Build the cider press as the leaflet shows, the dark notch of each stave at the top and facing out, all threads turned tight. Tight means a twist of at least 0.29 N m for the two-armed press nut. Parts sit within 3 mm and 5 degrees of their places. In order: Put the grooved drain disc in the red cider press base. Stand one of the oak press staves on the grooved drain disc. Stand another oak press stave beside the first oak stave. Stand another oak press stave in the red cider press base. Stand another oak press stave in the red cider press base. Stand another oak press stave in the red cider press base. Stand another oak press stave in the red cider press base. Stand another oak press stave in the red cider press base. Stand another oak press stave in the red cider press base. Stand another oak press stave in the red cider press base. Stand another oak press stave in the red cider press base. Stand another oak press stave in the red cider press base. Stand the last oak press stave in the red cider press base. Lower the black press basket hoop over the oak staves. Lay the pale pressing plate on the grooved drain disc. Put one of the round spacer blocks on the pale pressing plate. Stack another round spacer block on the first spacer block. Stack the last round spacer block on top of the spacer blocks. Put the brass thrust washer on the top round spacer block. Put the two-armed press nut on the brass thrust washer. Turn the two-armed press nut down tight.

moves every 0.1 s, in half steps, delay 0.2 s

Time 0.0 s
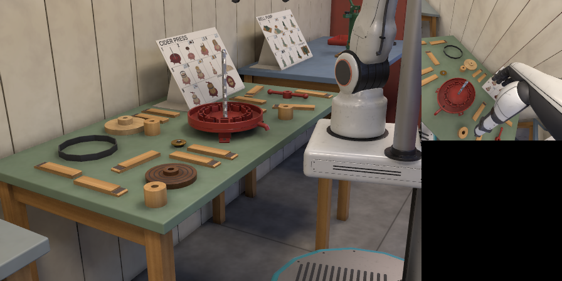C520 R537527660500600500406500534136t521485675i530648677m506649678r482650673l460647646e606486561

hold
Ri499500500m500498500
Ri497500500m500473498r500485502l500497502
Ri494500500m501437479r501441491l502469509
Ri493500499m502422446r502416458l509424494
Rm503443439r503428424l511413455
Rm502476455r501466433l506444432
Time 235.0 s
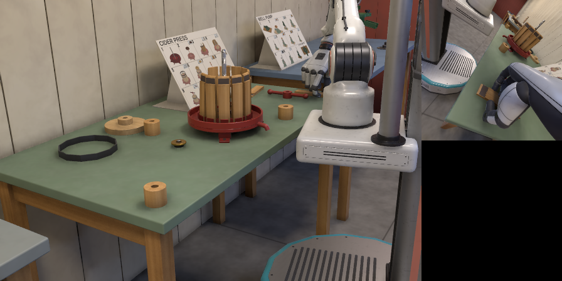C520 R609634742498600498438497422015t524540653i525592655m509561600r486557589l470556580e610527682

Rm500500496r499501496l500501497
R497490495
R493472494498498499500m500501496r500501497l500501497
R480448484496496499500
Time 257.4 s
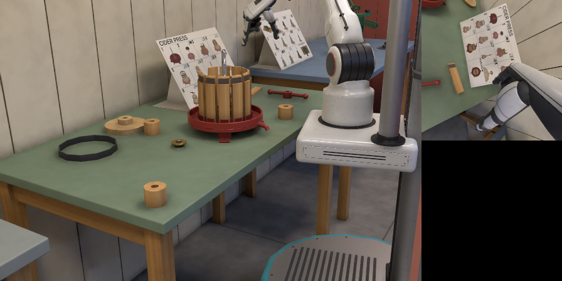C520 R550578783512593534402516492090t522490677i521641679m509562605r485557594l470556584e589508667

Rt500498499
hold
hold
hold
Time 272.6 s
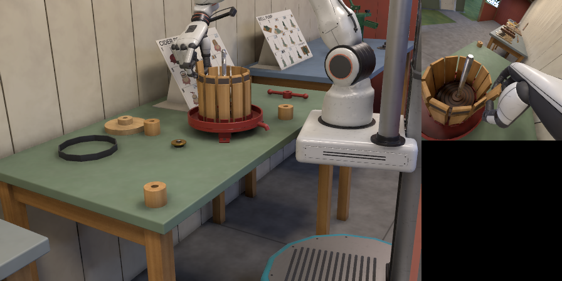C520 R485591662508599489445495417017t525540654i524592657m509564589r485560580l469559572e565495635

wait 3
R500498500499500496500
hold
R502500499499500498500
R502504499
R502506501
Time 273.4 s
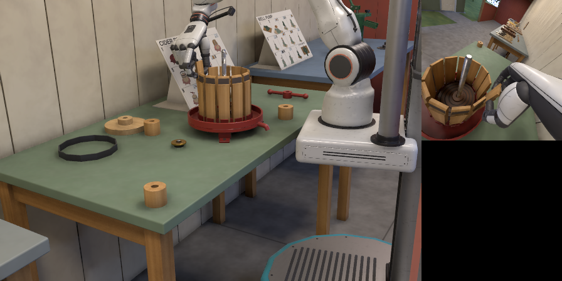C520 R485591662511599488445496417017t525540654i524592657m509564589r485560580l469559572e564495635

R502508499
R502508499
R502508499
R503508497501500502500
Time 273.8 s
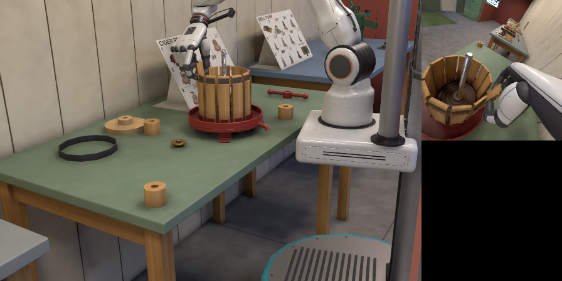C520 R485593662511599488445496417017t525540654i524592657m509564589r485560580l469559572e564496636

R505506497
hold
hold
hold
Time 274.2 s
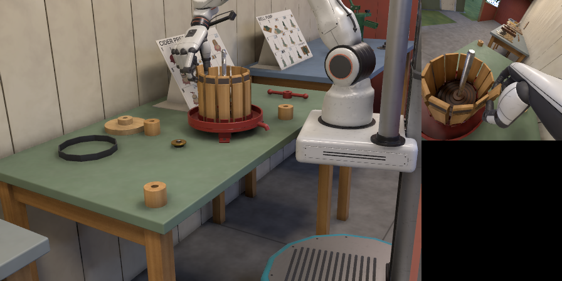C520 R486595662510599488445496417017t525540654i524592657m509564589r485560580l469559572e564496636

R500500500t500503500i501497499
R500502500t499500500i500499500
R502502499t500499500i500501500
R502502499t500498500i500502500
R500502500t500498500i500503500
R499500502t500497500
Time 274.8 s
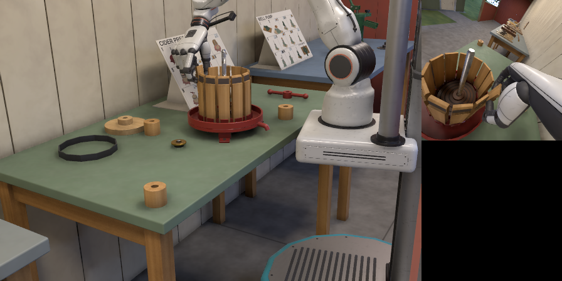C520 R485595662510599488445496417018t525539654i524593657m509564589r485560580l469559572e564496636

Rt499494500i499506499m500499506r500499502l501498503
R500498500t499495500m500499508r500497509l501497505
Rm500499508l501497508
Rm500500509r500499504l501499505
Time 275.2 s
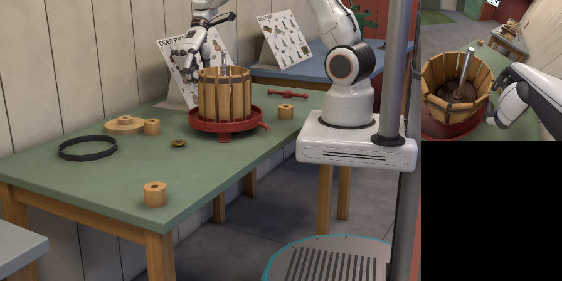C520 R485596662510599488445496417023t525535654i524597657m509563590r485560580l469559573e564496636

Rm500499508r500500503
Rr500500503l501500502
Rm500500503l500500502
Rr500500503l500500502
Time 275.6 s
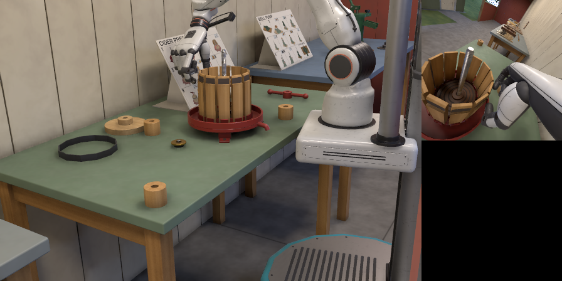C520 R485596662510599488445496417028t524532654i524601656m509562602r486558588l469556580e563496636

Rr500500503l500500503
hold
hold
R497498503l501500501
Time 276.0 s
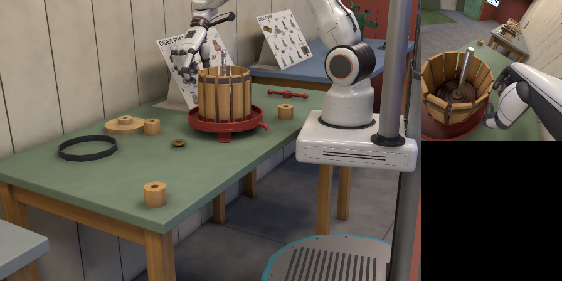C520 R485596662510599488445496417028t524532654i524601656m509562605r486558592l469556582e563496636

R490496507
R487490511
R485484510
R485474510
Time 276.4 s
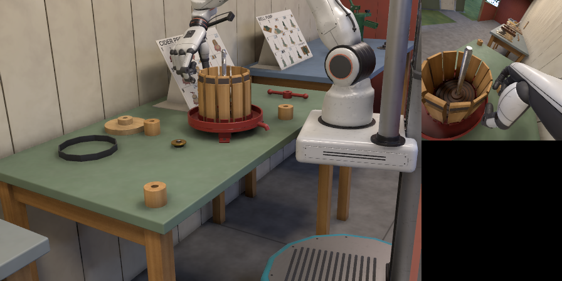C520 R484595663510599488445496417028t524532654i524601656m509562605r486558594l470556585e563497637

R487468509
R490464507
R492466506
R495478503
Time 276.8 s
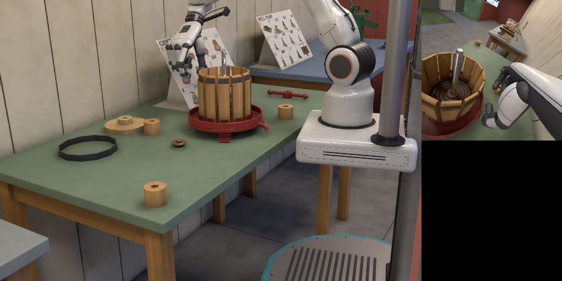C520 R480591665510599488445496417028t524532654i524601656m509562605r486558594l470556585e561498638

hold
hold
hold
hold
